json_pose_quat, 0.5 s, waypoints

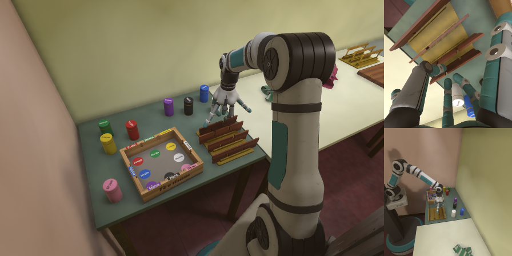R 494 -330 143, 0 0 -100, 95 -32 0, 22, tips 0 -19 147, 112 -36 130, 11 15 147, -11 15 146, -112 -36 130. Base. Camera 87 282 786, 49 -50 -71, -70 -71 1
{"arm": {"position": [0.494, -0.330, 0.143], "rotation": [0.000, -0.813, -0.582, 0.001], "gripper": 0.022, "thumb": [0.000, -0.019, 0.147], "index": [0.112, -0.036, 0.130], "middle": [0.011, 0.015, 0.147], "ring": [-0.011, 0.015, 0.146], "little": [-0.112, -0.036, 0.130]}, "base": [0.000, 0.000, 0.000]}

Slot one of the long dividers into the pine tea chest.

{"arm": {"position": [0.492, -0.328, 0.086], "index": [0.114, -0.037, 0.129], "middle": [0.011, 0.016, 0.147], "ring": [-0.011, 0.015, 0.147], "little": [-0.113, -0.037, 0.130]}}
